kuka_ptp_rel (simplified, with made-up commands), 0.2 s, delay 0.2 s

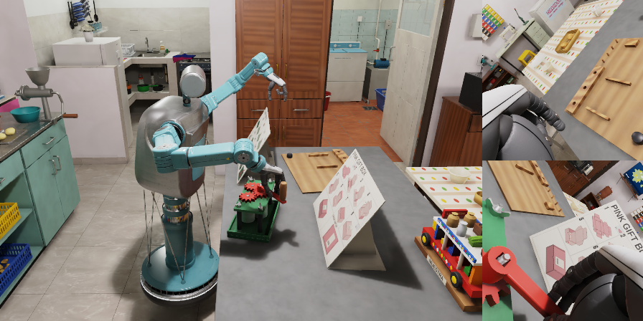R joints 123 71 -103 79 113 -60 -40, 584 -442 168, 16 -7 -98, 75 66 8, 12, tips 15 31 124, 25 57 126, 7 58 125. L joints 130 66 -76 105 88 -96 39, 492 335 314, 0 -1 -100, -100 0 0, 42, tips 15 -8 124, 15 -86 126, 6 -44 74. Torso joints 230. Base. Camera 731 -1680 854, -20 89 -41, 98 21 -1

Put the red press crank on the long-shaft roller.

R: GRIP(0.2)
L: GRIP(41.5)
